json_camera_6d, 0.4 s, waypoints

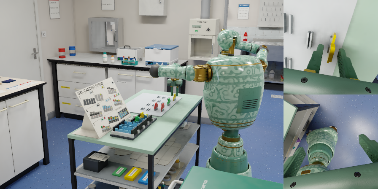R 672 -205 2535, 0 96 28, 92 -11 37, 110. L 261 -1 2473, 1 96 28, 92 10 -39, 30. Base. Camera 741, 0 -96 -28
{"right": {"position": [0.672, -0.205, 2.535], "rotation": [-0.383, -0.254, 0.888, 0.924, -0.107, 0.368], "gripper": 0.110}, "left": {"position": [0.261, -0.001, 2.473], "rotation": [0.400, -0.264, 0.878, 0.917, 0.103, -0.386], "gripper": 0.030}, "base": [0.000, 0.000, 0.000]}

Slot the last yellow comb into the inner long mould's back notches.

{"right": {"position": [0.672, -0.205, 2.535], "rotation": [-0.383, -0.255, 0.888, 0.924, -0.107, 0.368], "gripper": 0.110}, "left": {"position": [0.260, 0.000, 2.472], "rotation": [0.400, -0.265, 0.878, 0.917, 0.103, -0.386], "gripper": 0.000}, "base": [0.000, 0.000, 0.000]}
